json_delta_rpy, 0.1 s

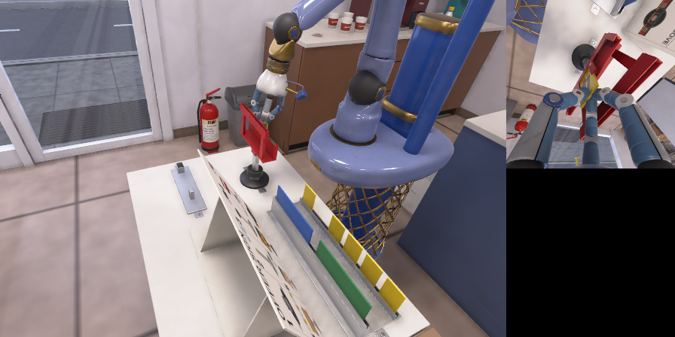R 405 -26 227, 17 -2 -98, 98 -1 17, 2, tips 0 -10 146, 6 5 146, -6 5 145. Base. Camera 771 654 658, -35 -70 -62, -91 41 5

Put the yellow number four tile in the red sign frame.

{"arm": {"position": {"x": -0.1, "y": -0.1, "z": -1.2}, "grip": 0.00}}
